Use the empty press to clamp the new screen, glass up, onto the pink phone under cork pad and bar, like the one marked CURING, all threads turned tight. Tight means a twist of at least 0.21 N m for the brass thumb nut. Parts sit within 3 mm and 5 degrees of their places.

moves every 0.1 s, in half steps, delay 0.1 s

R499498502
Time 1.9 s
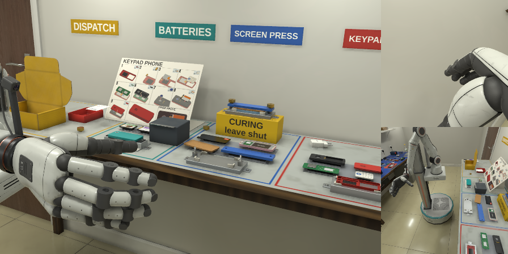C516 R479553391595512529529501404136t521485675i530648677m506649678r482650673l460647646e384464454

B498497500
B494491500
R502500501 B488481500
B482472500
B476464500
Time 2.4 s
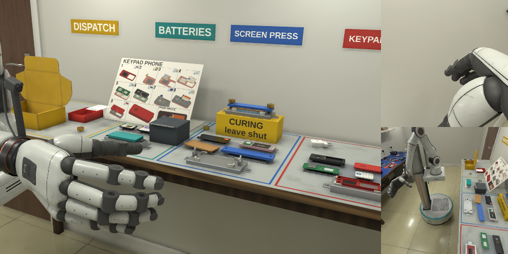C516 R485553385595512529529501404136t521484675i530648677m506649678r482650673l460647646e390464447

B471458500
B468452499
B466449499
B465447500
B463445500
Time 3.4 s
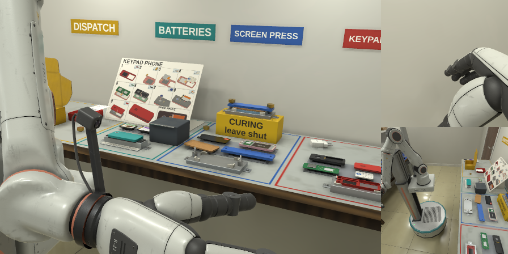C516 R529553337595512529529501404136t521484675i530648677m506649678r482650673l460647646e434464400

B483474500
B489483500
B495493500
hold
hold
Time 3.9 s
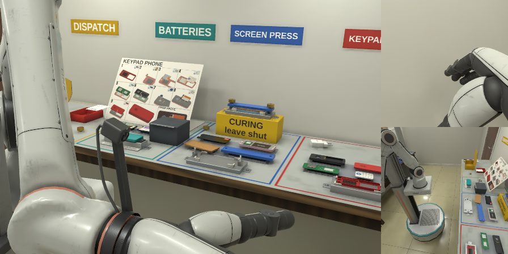C516 R535553331595512529530501404136t521484675i530648677m506649678r482650673l460647646e440464394

hold
hold
hold
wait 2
Ri499500500m500495500
Ri496500500m500466495r500478502l501493503
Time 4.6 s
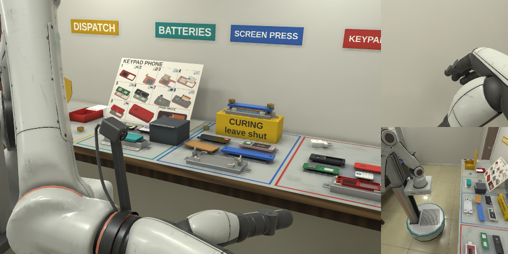C516 R535553330595512529529501404136t521484675i530648677m506649678r482650673l460647646e440464394

Ri494500500m501428470r501439488l503462509
Ri493500499m502427443r503413448l509419487
Rm503455440r503435425l509418448
Rm502484464r502473439l505453435
Rm501496488r501497472l501490458
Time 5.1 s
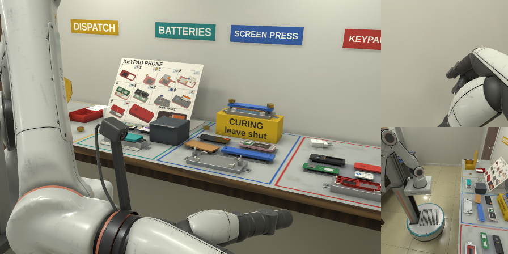C516 R535553330595512529529501404099t521484675i522644678m508565617r485557610l469555616e440464394

Rm500498492l501502483
Rt500501500i499500500r501500497l501502493
R506500513500496500500t500507501i500495500
R514500530499492502500t500512501i500490500
R526502552500486504500t500515501i500489500
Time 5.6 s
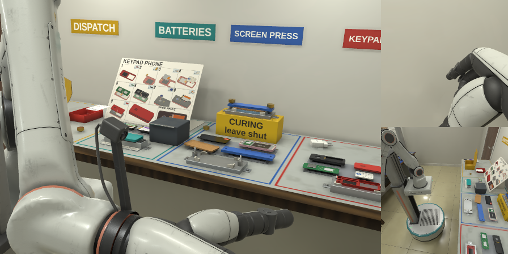C516 R536553332594512531531501405090t522489676i521639679m508562605r486557594l470556585e441464394

R535504572500480507500t500513500i500489499
R542506588500474507500t500513500i500489500
R546508600499468509500t500512500i500488500
R548510608498464511500t500513500i500489500
R545508609497462512500i500495500
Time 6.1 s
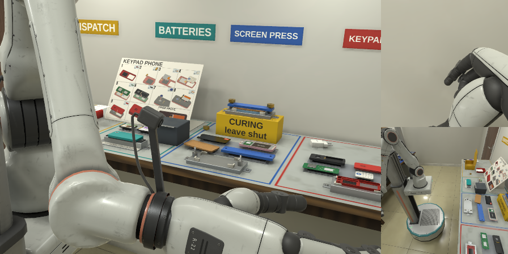C516 R547556356584518552552504415059t522511677i521620678m508562605r486557594l470556585e444462399

R538510609496460514500t500503500i500496500
R532510610496458514500
R526512613493458515500t500505500i501492500m500500498r499501498l500500498
R519514616493460515500t499500500i500499500m501500500r499500500l500499500
R510516615490462515500t500501500i500502500m500500501
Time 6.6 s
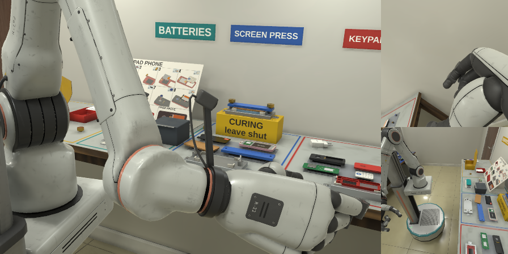C516 R555560387556530577579510439047t522518677i522611678m508562604r486557593l469556584e447462404

R504518618489460514500r500500501l501500501
R498518617486460515500
R491520615485460516500
R483522617482458517500
R478522614480456516500
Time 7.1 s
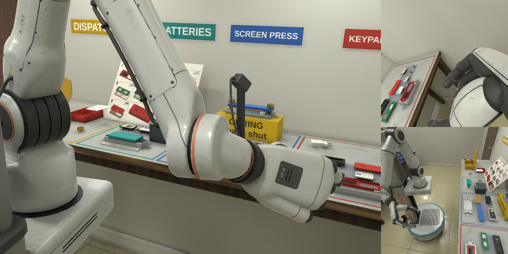C516 R553567420519546587594518471049t522518677i522615678m508562606r486557594l470556585e449461411

R472522612475454513500
R466526611471454512500
R462524606468454510500
R462522599465454506500
R463518593463452503500
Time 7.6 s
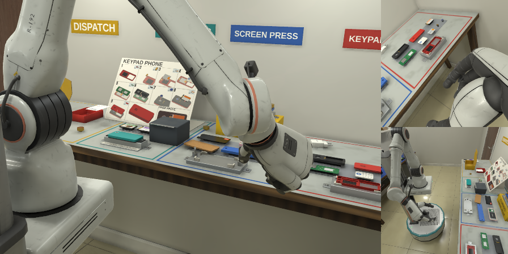C516 R542575449476567571596527506049t522518677i522615678m508562606r486557594l470556585e449460421

R467514583462454500500
R469508580462456497500
R475504574461456490500
R480496573463456484500
R488488572465458480500
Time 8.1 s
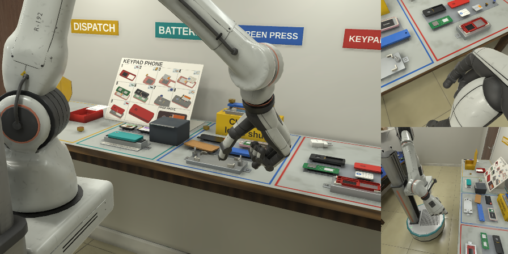C516 R533579469458587526588532535049t522518677i522615678m508562606r486557594l470556585e446458430

R493480576468460475500
R496472582469458471500
R497462588474458467500
R499454596477460465500
R495448601483460463500
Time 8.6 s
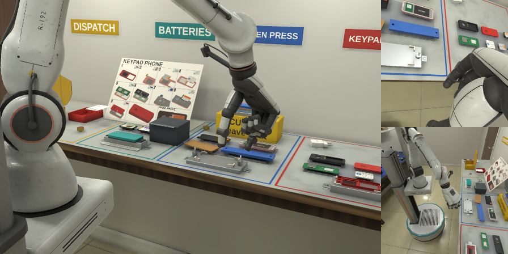C516 R533573489480597485576525559049t522518677i522615678m508562606r486557594l470556585e440457435

R491442605488460462500
R482440607493462462500
R477440601496464465500
R474442594499468468500
R471444591502470475500
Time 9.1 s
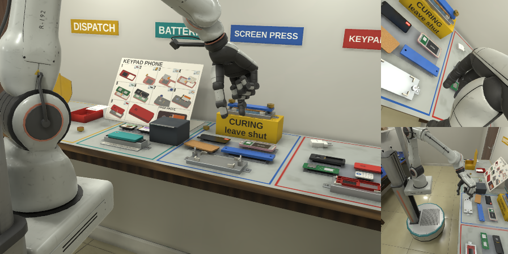C516 R532557517522594475557509582049t522518677i522615678m508562606r486557594l470556585e433457436

R475452577503478481500
R481462557502484485500
R488478535503490492500
R494488517502494497500
R497494505
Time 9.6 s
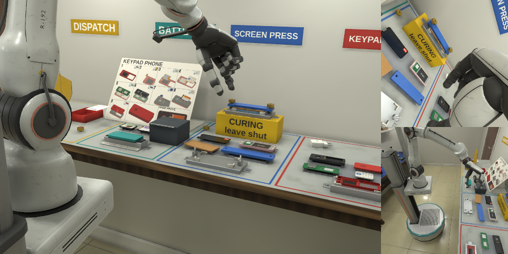C516 R528546534540590480544501590049t522518677i522615678m508562606r486557594l470556585e432457437

hold
hold
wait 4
R499498497
hold
hold
